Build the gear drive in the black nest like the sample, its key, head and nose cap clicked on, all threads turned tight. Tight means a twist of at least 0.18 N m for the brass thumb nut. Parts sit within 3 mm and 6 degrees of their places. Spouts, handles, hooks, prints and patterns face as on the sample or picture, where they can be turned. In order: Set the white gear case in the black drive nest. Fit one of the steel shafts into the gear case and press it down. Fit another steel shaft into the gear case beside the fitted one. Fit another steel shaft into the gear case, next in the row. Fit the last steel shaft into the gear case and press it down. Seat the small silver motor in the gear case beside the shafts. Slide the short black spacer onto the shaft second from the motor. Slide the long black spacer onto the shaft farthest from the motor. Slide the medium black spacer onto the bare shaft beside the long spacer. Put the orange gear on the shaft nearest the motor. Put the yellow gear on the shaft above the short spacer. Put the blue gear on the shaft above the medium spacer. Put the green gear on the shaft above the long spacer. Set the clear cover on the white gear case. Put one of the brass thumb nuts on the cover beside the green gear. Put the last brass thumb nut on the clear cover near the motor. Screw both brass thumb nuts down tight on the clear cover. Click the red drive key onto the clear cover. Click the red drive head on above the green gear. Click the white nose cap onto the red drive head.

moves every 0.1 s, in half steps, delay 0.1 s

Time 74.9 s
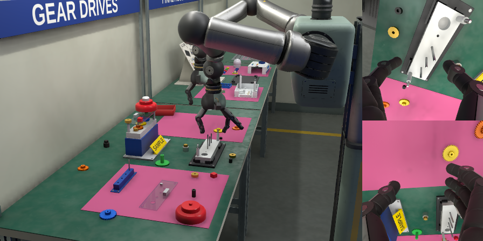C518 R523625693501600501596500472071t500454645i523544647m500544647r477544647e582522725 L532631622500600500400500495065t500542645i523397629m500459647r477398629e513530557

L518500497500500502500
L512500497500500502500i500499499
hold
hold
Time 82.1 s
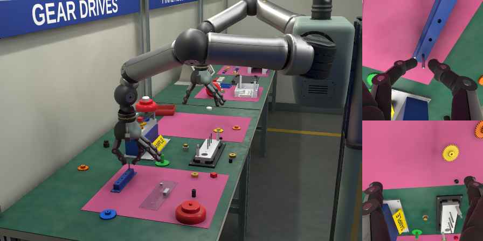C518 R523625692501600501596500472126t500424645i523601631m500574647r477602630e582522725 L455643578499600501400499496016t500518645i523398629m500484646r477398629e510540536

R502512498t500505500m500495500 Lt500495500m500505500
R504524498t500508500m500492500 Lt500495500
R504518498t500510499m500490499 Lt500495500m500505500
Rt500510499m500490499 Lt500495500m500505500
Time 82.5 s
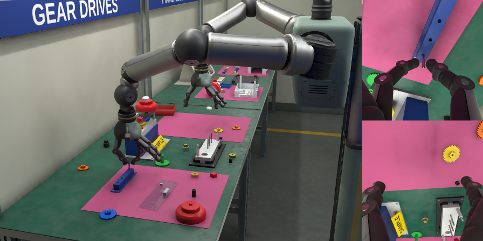C518 R524629692501600501596500472115t500432646i523602629m500565647r477602630e581524725 L455643578499600501400499496007t500513645i523398629m500488647r477398629e510540536

Rt500508499m500490500 Lt500495500m500505500
R502498500t500507499m500490500 Lt500495500m500505500
Rt500506500m500489500 Lt500498499m500503499
Rt500507500m500488500 Lt500496497i500503503m500508496r500503503
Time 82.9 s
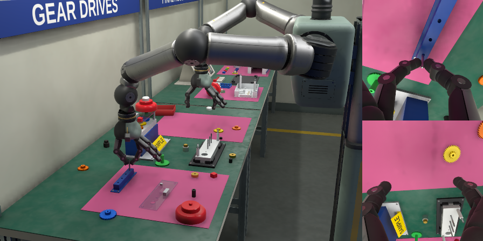C518 R524629692501600501596500472093t500441645i523602629m500553647r477602630e581524725 L455643578499600501400499496002t500510646i523398629m500491647r477398629e510540536

Rt500507500m500488496 Lt500495497i500506505m500509495r500506505
Rt500508500m500488491 Lt500493497i500506505m500509496r500506505
R502498498t500508500m500489487 Li500506505r500506505
Rt500509499m500490488 L502496498i500506505r500506505
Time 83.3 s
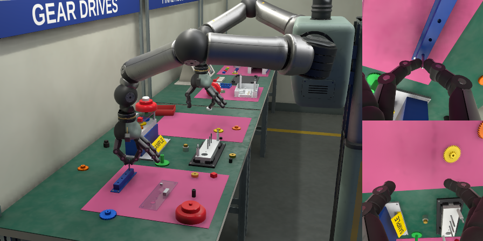C518 R524629692501600501596500472070t500449645i523602629m500537638r477602630e581524725 L455643578499600501400499496000t500510645i523403634m500492646r477403634e510540536

Rt500509495m500490492 L502488498t500494498i500507505r500507505
Rt500510492m500490497 L502480498r500507505
Rt500509489m500490499 L502468500
Rt500509487m500494499 L508458502i500503502r500504503
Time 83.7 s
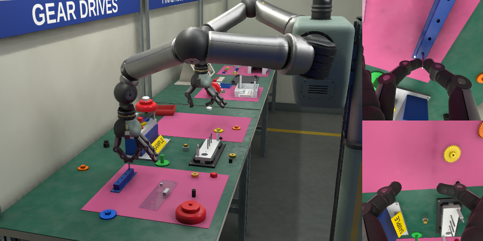C518 R524629692501600501596500472046t500461638i523602629m500525631r477602630e581524725 L455639578499600501400499496000t500510645i523410639m500492646r477411640e511538535

Rt500509491m500496500 L533454514i500504502r500502501
Rt500509495m500498500 L560460529
Rt500508498 L578474538r500499499
Rt500507500 L588486544i500503502r500501500
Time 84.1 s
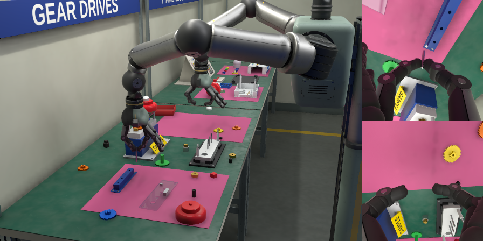C518 R524629692501600501596500472032t500471628i523602629m500521631r477602630e581524725 L466631584499600501400499496000t500510645i523414641m500492646r477413641e512533531

Rt500504501 L590492546i500503502r500502501
Rt500504500i500499501m500497499r500500499 L592496545
Rt500501500i500500499m500500499r500501499 L590496546i500501500r500504502e499494514
L590496546e499490520
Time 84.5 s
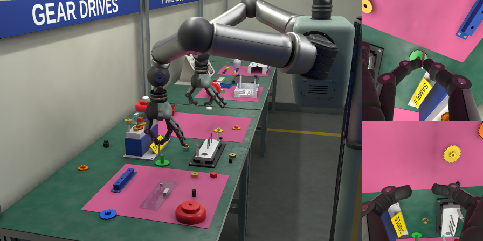C518 R524629692501600501596500472026t500476629i523602630m500520630r477600632e581524725 L486630594499600500400499496000t500510645i523417643m500492646r477415642e513531530

Rt500502500i500501499m500501500r500504496 L590494548
L592496545
Rr500503497 L590496546
Rt500501500r500504497 L590496544
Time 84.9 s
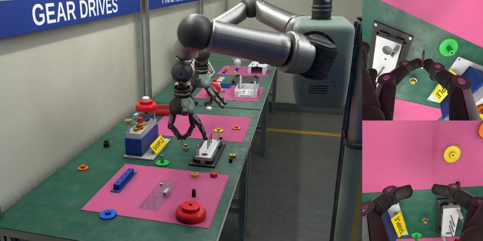C518 R524629692501600501596500472025t500477629i523603629m500521630r477600631e581524725 L506630605499600501400499496000t500510645i523417642m500492646r477417643e512530537

L586498542e500488550
Rr500502498 L578502538e505478556
L558514529e500494542
L537524516e497512530
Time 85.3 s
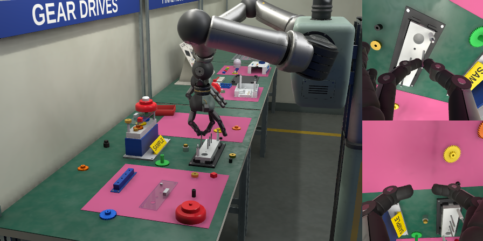C518 R524629692501600501596500472025t500477629i523603629m500521630r477603629e581524725 L522631613499600500400499496000t500510645i523417642m500492646r477417643e512528547

L518518505
hold
hold
hold
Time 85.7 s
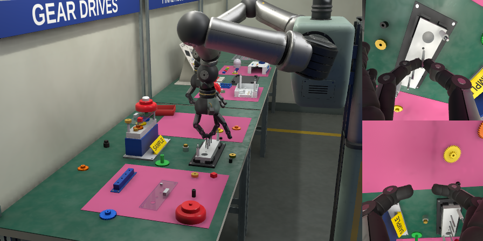C518 R524629692501600501596500472025t500477629i523603629m500521630r477603629e581524725 L524633614499600501400499496000t500510645i523417642m500492646r477417643e512529549

hold
hold
L500500498
hold
L500498498
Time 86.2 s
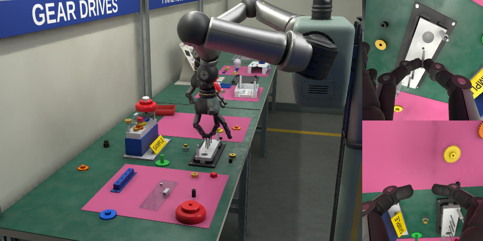C518 R524629692501600501596500472025t500477629i523603629m500521630r477603629e581524725 L524633614499600501400499496000t500510645i523417642m500492646r477417643e512530549

hold
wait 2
L500510498502500494500
L498518496501500488500
L498516496502500490500
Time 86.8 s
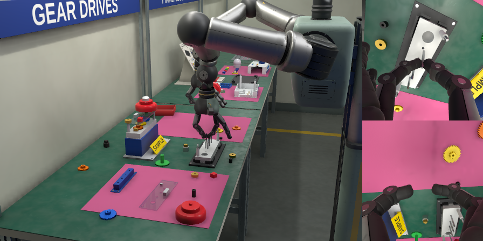C518 R524629692501600501596500472025t500477629i523603629m500521630r477603629e581524725 L524635614502600501400502496000t500510645i523417642m500492646r477417643e512532548

L500510500
L502506500500500500500
L502504500
L502502500
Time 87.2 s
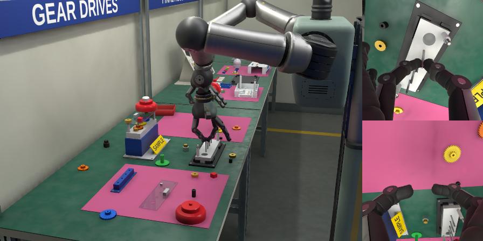C518 R524629692501600501596500472025t500477629i523603629m500521630r477603629e581524725 L523637614506600501400506496000t500510645i523417642m500492646r477417643e511533548

hold
L502500498
hold
hold
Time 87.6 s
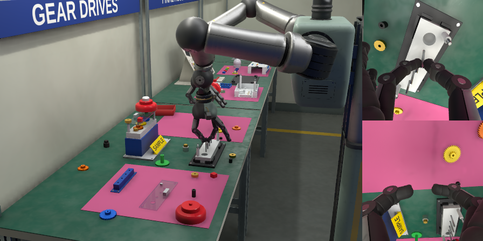C518 R524629692501600501596500472025t500477629i523603629m500521630r477603629e581524725 L523638614505600501400505496000t500510645i523417642m500492646r477417643e511533548

hold
Lt500497499m500505498
L502502498t500499500m500501500
Lt500501500m500499500
L502500498
L502496498t500502500m500499500
